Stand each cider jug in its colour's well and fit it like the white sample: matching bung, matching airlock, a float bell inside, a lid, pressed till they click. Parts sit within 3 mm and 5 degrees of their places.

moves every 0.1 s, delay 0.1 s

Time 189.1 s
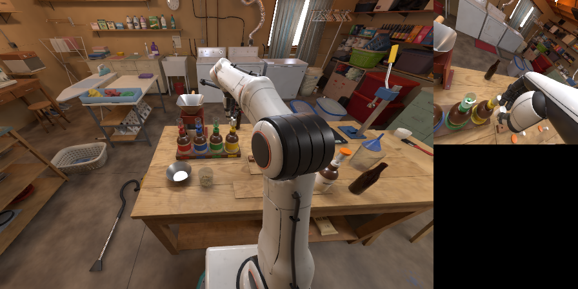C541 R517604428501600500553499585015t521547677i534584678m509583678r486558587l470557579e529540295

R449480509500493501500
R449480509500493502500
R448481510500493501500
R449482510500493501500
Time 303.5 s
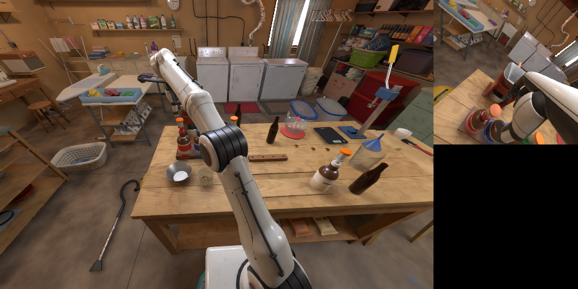C541 R445598430501600499495501600042t520522673i521609673m509562602r486558590l469556581e506555310

R503496483t501501500r500500502l501500502
R502499492t501502499l501500502
Rl501499502
Rt500499500
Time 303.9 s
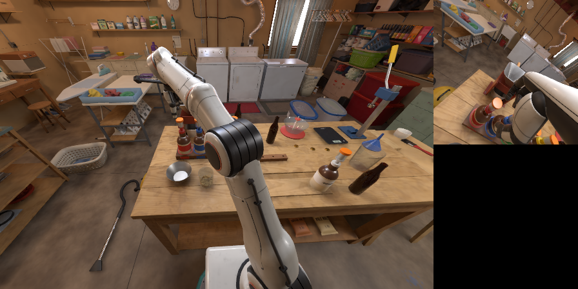C541 R445597424500600500495500600041t522523672i521610673m509562605r486558593l470556583e508551305

Rt500499500m499500501
hold
hold
hold
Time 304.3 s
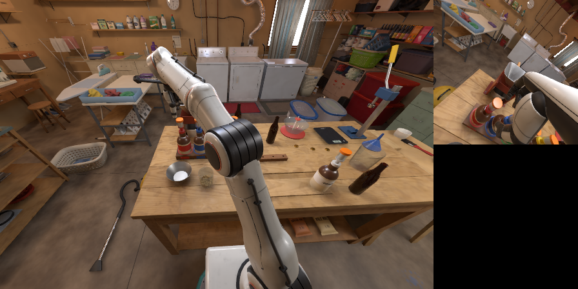C541 R445597424500600500495500600042t522523672i521610673m508562606r486558593l470555584e508551305

hold
hold
hold
hold
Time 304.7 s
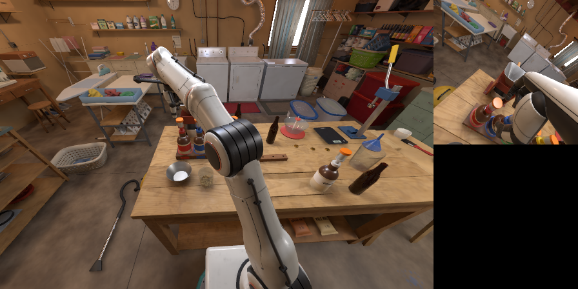C541 R445597424500600500495500600042t522523672i521610673m508562606r486558593l470555584e508551305

done
